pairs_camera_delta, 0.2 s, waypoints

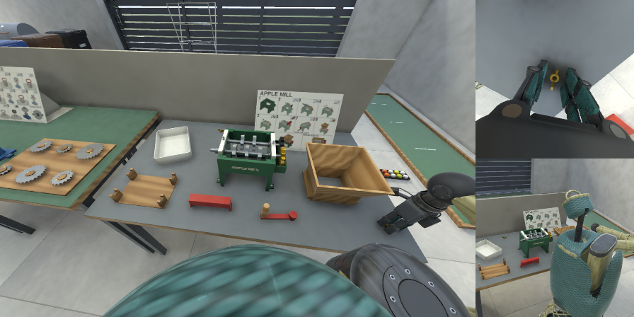R 561 240 578, 0 70 71, 96 -19 19, 34. Base. Head -19 46. Camera 603, 0 -70 -72

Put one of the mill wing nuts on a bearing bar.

position x=+0 y=+0 z=+0 grip=-34 | base forward=+0 left=+0 turn_left=+0.0
